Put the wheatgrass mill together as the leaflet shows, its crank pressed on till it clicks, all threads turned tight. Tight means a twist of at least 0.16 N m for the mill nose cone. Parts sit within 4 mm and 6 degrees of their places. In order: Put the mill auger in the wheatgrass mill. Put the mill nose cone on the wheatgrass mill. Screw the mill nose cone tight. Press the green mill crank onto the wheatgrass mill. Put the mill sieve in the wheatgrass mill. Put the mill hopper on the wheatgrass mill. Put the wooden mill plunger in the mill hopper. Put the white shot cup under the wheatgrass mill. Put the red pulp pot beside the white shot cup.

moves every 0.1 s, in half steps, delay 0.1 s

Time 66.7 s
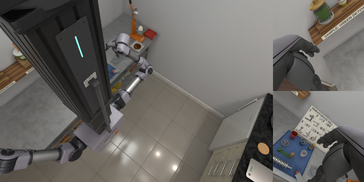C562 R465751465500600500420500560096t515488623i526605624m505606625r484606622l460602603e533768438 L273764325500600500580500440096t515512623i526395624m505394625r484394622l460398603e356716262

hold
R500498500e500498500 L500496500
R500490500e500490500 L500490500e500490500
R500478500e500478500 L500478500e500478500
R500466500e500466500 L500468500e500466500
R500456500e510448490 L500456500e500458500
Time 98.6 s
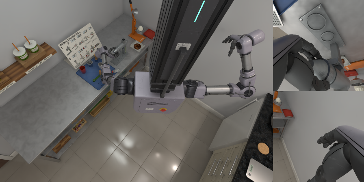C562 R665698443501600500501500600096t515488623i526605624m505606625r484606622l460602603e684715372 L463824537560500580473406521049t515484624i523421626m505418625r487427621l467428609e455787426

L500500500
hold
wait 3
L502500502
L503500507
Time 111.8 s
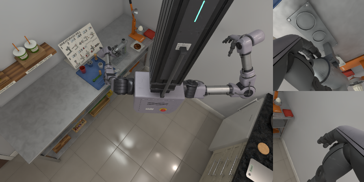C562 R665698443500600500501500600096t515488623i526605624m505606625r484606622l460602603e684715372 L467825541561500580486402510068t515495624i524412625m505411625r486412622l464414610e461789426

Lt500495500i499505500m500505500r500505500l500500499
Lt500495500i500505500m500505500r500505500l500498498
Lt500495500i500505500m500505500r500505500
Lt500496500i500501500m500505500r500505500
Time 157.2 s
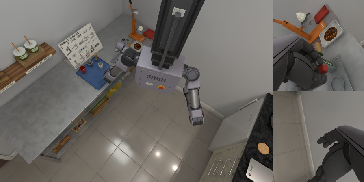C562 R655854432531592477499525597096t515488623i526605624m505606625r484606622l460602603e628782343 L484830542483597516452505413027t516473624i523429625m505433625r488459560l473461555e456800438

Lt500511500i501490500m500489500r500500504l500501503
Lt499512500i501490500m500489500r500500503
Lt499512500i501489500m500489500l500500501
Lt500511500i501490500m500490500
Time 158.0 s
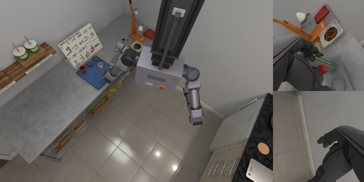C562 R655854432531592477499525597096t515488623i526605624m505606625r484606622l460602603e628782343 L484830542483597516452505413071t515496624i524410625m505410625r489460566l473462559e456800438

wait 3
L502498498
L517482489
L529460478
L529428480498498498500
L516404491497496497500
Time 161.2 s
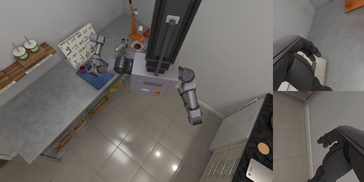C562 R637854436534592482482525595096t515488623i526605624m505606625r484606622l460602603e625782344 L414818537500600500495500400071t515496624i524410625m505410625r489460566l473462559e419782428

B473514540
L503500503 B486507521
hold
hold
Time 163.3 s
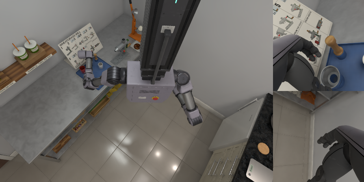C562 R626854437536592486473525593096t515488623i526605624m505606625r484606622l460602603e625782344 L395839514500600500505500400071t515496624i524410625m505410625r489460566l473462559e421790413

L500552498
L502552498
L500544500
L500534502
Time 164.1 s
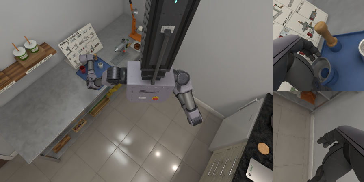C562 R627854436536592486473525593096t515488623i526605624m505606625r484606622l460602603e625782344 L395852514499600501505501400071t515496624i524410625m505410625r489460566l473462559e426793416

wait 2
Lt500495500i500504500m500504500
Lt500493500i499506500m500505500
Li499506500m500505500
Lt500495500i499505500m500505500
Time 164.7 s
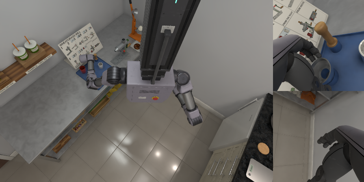C562 R627854437536592486473525593096t515488623i526605624m505606625r484606622l460602603e625782344 L395852514499600501505501400060t515491624i524415625m505415625r489460566l473462559e426793416

Lt500495500i499505500m500505500
Li500505500m500505500
Lt500501500i500501500m500500501
Lt500490500i500504500m500504500r500500499
Lt501478497i499509499m500509498r500500497l500500497
Lt502470494i499514498m500514496
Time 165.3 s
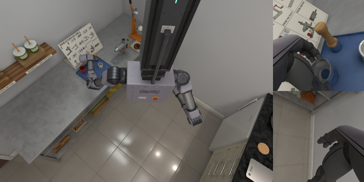C562 R627854437536592486473525593096t515488623i526605624m505606625r484606622l460602603e625782344 L395852514499600501505501400053t515487624i524419625m505418626r489460565l473462559e426793416

L500486500t502472494i499514498r500500497
L500462500t502471493i499516497m500516496r500500497l500500498
L505436505500502500500i499516498l500500498
L516418512500506500500t503471493r500500497l500500498
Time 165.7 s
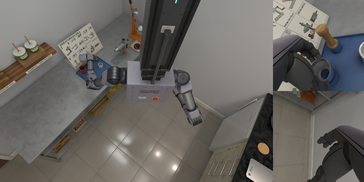C562 R627854436536592486473525593096t515488623i526605624m505606625r484606622l460602603e625782344 L395849514499600501505501400051t515485624i523420625m505419625r489460562l473462556e425792415

L536410522500512500500
L560410533500520498500r500499497l500499498
L579412543498528498500
L586414547498530500500
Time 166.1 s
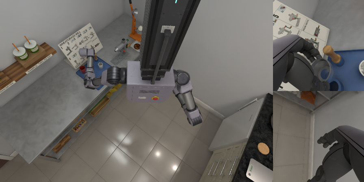C562 R626854436536592486473525593096t515488623i526605624m505606625r484606622l460602603e625782344 L404829519500600501495501400051t515485624i523420625m505419625r488459558l473462553e423790418

L588418549500532500500r500499499l500499498
L590424550500532500500
L594428551500532498500
L597432553498534498500r500499499l500499500
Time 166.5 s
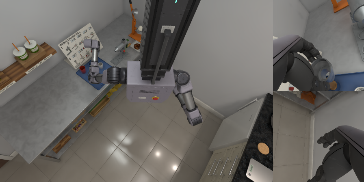C562 R626854436536592486473525593096t515488623i526605624m505606625r484606622l460602603e625782344 L422813529499600501472500404051t515485624i523420625m505419625r488458556l472460551e433789433

L599436554498534500500
L599440554500534500500
L603444555500536500500
L603450556500536500500
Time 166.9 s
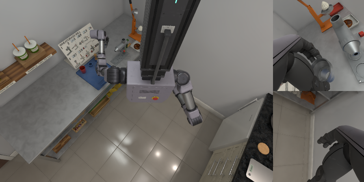C562 R627854437536592486473525593096t515488623i526605624m505606625r484606622l460602603e625782344 L443800540500600500450500414051t515485624i523420625m505419625r488457556l472460551e449784451

L608456560500538498500
L612464561500538498500
L610474558500538500500
L608482558500536500500
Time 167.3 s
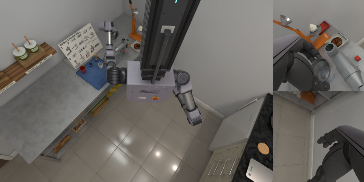C562 R626854436536592486473525593096t515488623i526605624m505606625r484606622l460602603e625782344 L465792552500600500429500430051t515485624i523420625m505419625r488457556l472460551e465771466

L588500547500530500500
L557522530500520500500
L528532514500510500500
L509520504
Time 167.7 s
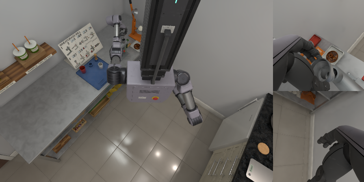C562 R627854437536592486473525593096t515488623i526605624m505606625r484606622l460602603e625782344 L481793560500600499417500445051t515485624i523420625m505419625r488457556l472460551e472760473

hold
L500498502502500500500t504471494
hold
hold
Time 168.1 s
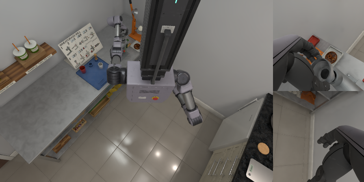C562 R626854436536592486473525593096t515488623i526605624m505606625r484606622l460602603e625782344 L481795561500600500416500445051t515485624i523420625m505419625r488457556l472460551e473760473

L500502500500500498500
L502504498499500496500
L502506498
L500506500
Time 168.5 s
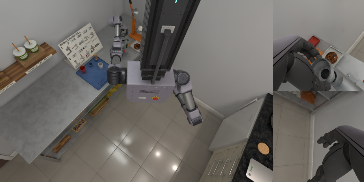C562 R626854436536592486473525593096t515488623i526605624m505606625r484606622l460602603e625782344 L482795561502600500416501445051t516486624i523420625m505419625r488457556l472460551e472761472

L500508500
L500510500
L500512500
L500512500
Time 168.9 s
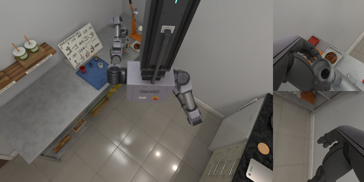C562 R627854436536592486473525593096t515488623i526605624m505606625r484606622l460602603e625782344 L482797561502600500416501445051t516486624i523420625m505419625r488457556l472460551e472761472

L500512500
L500512500
L500512500
L500512500
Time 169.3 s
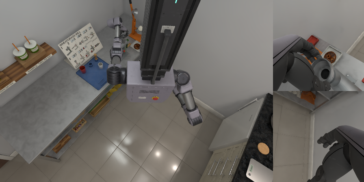C562 R627854437536592486473525593096t515488623i526605624m505606625r484606622l460602603e625782344 L482800561502600500416501445051t516486624i523420625m505419625r488457556l472460551e472762472

L500512500
L500510500
L500506500
hold
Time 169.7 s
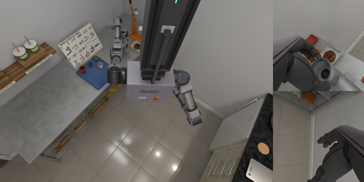C562 R627854437536592486473525593096t515488623i526605624m505606625r484606622l460602603e625782344 L482802561502600500416501445051t516486624i523420625m505419625r488457556l472460551e472762472

L500502500
Lt502470493
Lt501476495i499512498m500512497
Lt500491499i500505499m500505499
Lt501500500i500499500m500500501
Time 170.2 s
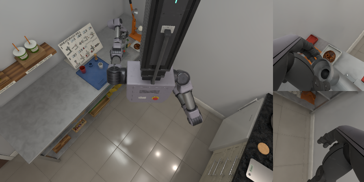C562 R627854437536592486473525593096t515488623i526605624m505606625r484606622l460602603e625782344 L482802561502600500416501445052t515487624i524420625m505419625r488457556l472460551e472762472

Lt501500500m500499500
Lt501500500i500499500
Lt500501500m500499499
Lt500502500i500498500m500498500
Lt500507500i501494500m500494500r500501502l500501502
Lt499509500i501491500m500491500r500501505l501502505
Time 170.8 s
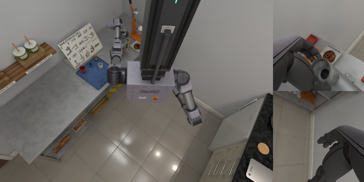C562 R626854437536592486473525593096t515488623i526605624m505606625r484606622l460602603e625782344 L482802561502600500416501445058t516489624i524417625m505416625r488458556l472460551e472762472

Lr500501505l501502506
Lt500503500i500498500m500497500r500501506
Lm500501500r500501505l500501503
Lr500501504
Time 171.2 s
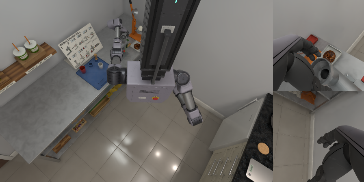C562 R627854437536592486473525593096t515488623i526605624m505606625r484606622l460602603e625782344 L482802561502600500416501445073t515497624i524410625m505409625r489459564l473462558e472762472

Lt500499500
Lr500500501l500500501
hold
L500496500
L500476500
L494454499500498498500
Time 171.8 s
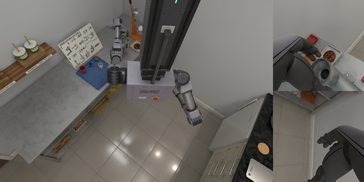C562 R627854436536592486473525593096t515488623i526605624m505606625r484606622l460602603e625782344 L482801561502600500416501445072t515497624i524410625m505410625r489460566l473463559e472762472

L462454488498484491500
L424474474494464482500
L396504462490450478500
L388524458491446476500
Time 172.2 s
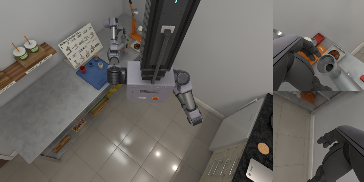C562 R626854437536592486473525593096t515488623i526605624m505606625r484606622l460602603e625782344 L469794556512599498430507429072t515497624i524410625m505410625r489460566l473463559e462770467

L386538458491446474500
L385544455491444474500
L386546458491446474500
L390550458493446476500
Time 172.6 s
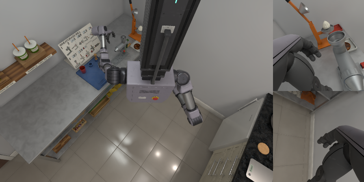C562 R626854437536592486473525593096t515488623i526605624m505606625r484606622l460602603e625782344 L450801549528596500460511409072t515497624i524410625m505410625r489460566l473463559e448779455

L392554459493448476500
L395556457493448476500
L395560457493448476500
L398562460492450478500
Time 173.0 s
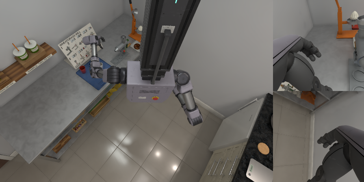C562 R626854436536592486473525593096t515488623i526605624m505606625r484606622l460602603e625782344 L426813539545589509502509400072t515497624i524410625m505410625r489460566l473463559e428786434

L404566461492452478500
L411564465494456480500
L429556471495464485500
L447540479496474489500
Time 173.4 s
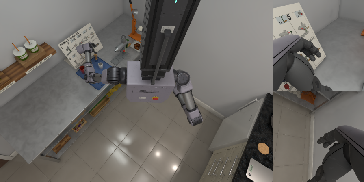C562 R626854436536592486473525593096t515488623i526605624m505606625r484606622l460602603e625782344 L408826532553583520533502406072t515497624i524410625m505410625r489460566l473463559e421785424

L473520490497486493500
L491508496
hold
L500500500
L500502500500500502500t500499500i500502500m500501500
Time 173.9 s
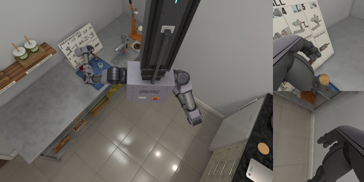C562 R627854437536592486473525593096t515488623i526605624m505606625r484606622l460602603e625782344 L405829531554581522539500408072t515497624i524410625m505410625r489460566l473463559e420785423

L504516501t500495500i499505500m500505500
L510532502t500492500i499508500m500508500
L512544502t500490500i499510500m500510500
L511548504500498502500t500491500i500505500m500505500
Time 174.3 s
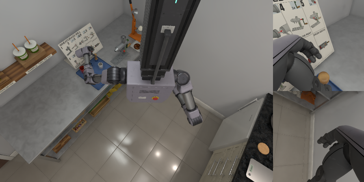C562 R626854436536592486473525593096t515488623i526605624m505606625r484606622l460602603e625782344 L406833531553582522539500408059t515491624i524417625m505416625r489460566l473463559e422786423

L509542504t500497500i500505500m500505500
L510536502t500497500m500504500
L504520501t500496500i500503500m500503500
Lt499500500i500501500
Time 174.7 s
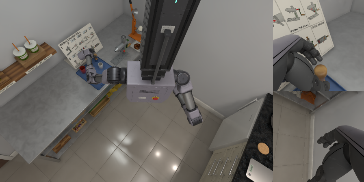C562 R627854437536592486473525593096t515488623i526605624m505606625r484606622l460602603e625782344 L408841532552582522540500408046t516484624i523423625m505423625r489460566l473463559e426789426

Lt500499500i500501500m500501500
hold
L500500500t500499500i500501500
Lt500496500i500504500m500504500
Lt500495500i500505500m500505500
Lt500495500i500505500m500505500
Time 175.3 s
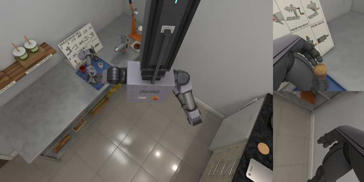C562 R627854437536592486473525593096t515488623i526605624m505606625r484606622l460602603e625782344 L408841532552582523540500408037t515480624i523428625m505427625r489460566l473463559e426789426

Lt500496500i500505500m500505500
Lt500496500i500505500m500505500
Lt500496500i500505500m500505500
Lt500495500i500505500m500505500
